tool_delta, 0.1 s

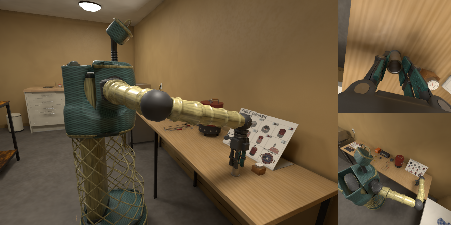R 373 475 832, 0 100 0, 88 0 47, 33. Base. Camera 545, 1 24 97, 100 -3 0

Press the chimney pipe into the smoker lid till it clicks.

R500501500500500499467 B500500500
